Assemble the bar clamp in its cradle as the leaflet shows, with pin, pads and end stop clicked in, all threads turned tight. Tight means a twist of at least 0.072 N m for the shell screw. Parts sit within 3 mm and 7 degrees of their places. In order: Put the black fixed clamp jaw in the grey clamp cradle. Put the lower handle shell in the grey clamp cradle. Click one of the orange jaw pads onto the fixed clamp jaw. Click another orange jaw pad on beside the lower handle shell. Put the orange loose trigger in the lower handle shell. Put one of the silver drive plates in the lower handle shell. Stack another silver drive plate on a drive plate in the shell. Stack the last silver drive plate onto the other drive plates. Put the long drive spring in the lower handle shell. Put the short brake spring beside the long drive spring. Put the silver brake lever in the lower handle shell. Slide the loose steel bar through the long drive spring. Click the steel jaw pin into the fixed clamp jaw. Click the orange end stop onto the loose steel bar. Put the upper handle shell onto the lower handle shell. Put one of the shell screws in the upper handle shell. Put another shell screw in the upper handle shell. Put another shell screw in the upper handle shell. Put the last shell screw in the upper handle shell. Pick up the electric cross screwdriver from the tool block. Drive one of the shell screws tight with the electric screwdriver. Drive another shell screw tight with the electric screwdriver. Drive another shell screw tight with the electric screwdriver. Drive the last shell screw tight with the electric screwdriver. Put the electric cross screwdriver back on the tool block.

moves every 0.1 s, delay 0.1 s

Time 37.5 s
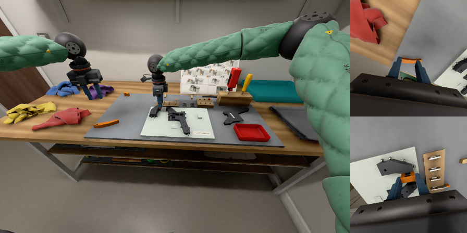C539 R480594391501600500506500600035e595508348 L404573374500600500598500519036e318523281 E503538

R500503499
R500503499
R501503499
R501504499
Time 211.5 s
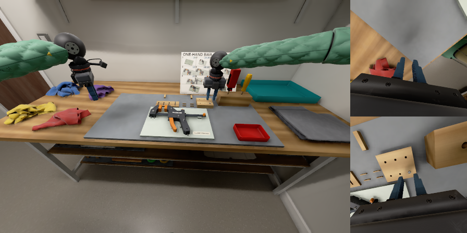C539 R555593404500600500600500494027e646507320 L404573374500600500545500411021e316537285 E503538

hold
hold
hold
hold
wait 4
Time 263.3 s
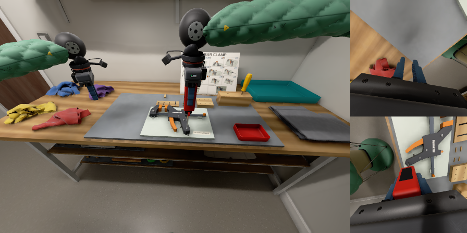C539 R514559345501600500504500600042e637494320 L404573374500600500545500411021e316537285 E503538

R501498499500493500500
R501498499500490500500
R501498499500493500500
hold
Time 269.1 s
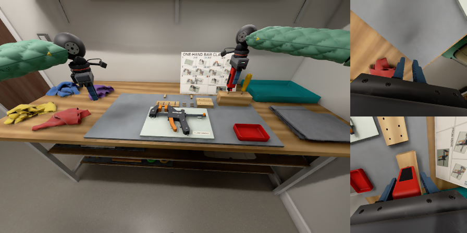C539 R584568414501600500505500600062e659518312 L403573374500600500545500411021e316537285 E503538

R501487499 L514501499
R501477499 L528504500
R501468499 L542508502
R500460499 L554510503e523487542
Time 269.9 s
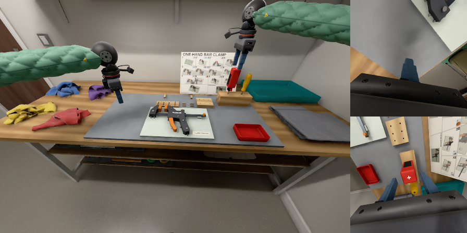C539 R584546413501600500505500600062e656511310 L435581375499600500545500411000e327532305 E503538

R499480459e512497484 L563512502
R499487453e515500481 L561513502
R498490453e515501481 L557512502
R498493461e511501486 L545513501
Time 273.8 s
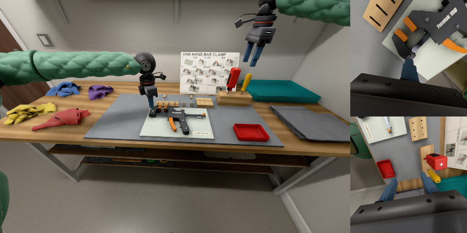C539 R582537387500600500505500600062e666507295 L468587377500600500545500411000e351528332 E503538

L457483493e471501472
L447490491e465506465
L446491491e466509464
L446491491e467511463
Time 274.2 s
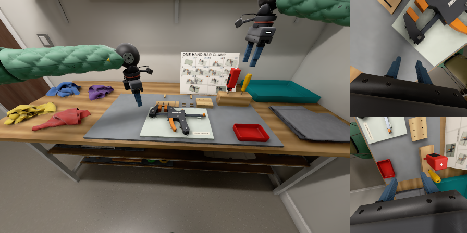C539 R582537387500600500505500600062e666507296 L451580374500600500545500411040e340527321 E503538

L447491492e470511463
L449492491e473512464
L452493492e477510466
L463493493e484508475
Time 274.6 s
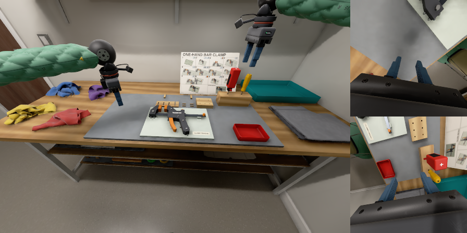C539 R582537387501600500505500600062e666508296 L430577372500600500545500411040e326532304 E503538

L475494495
L489497497
hold
hold
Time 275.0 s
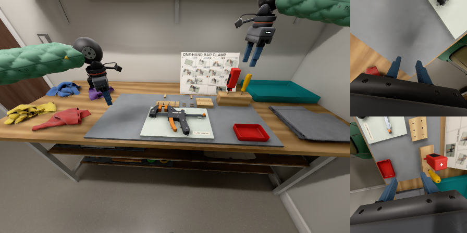C539 R582537387501600500505500600062e666508296 L421576370500600500545500411040e321535295 E503538

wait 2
L500498499
hold
L501498499
hold
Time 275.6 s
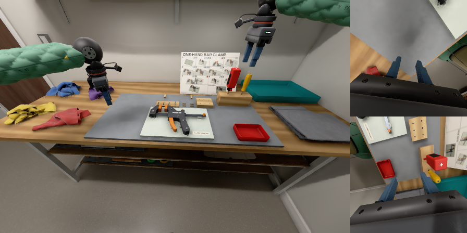C539 R582537387501600500505500600062e666508296 L421576370500600500545500411040e320535295 E503538

hold
hold
hold
hold
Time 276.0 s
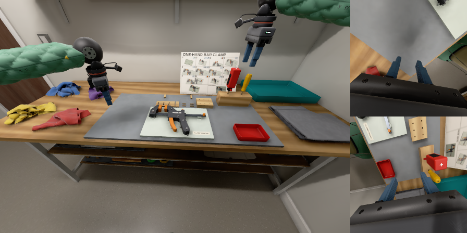C539 R582537387501600500505500600062e666508296 L421576370500600500545500411040e320534295 E503538

hold
hold
hold
hold
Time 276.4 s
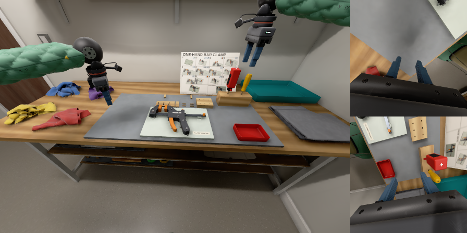C539 R582537387501600500505500600062e666508296 L421576370500600500545500411040e321534295 E503538

done
